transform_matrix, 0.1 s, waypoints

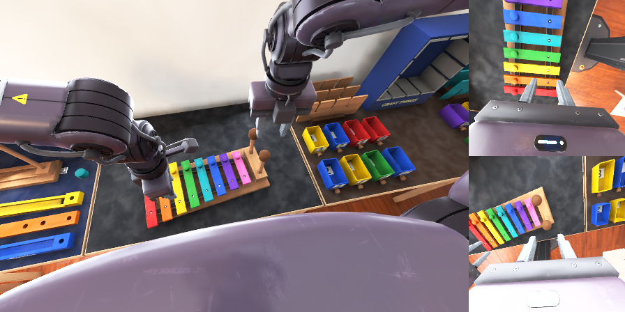R 359 -145 1029, 0 0 -100, -13 -99 0, 44. L 315 120 912, -1 0 -100, -99 -14 1, 40. Base. Camera 120 -13 1369, 49 -9 -87, -19 -98 0
right matrix: 0.991 -0.130 -0.004 0.359 -0.130 -0.991 0.001 -0.145 -0.004 0.000 -1.000 1.029; gripper: 0.044
left matrix: 0.142 -0.990 -0.005 0.315 -0.990 -0.142 -0.001 0.120 0.000 0.005 -1.000 0.912; gripper: 0.040
base: 0.000 0.000 0.000

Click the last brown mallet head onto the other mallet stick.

done
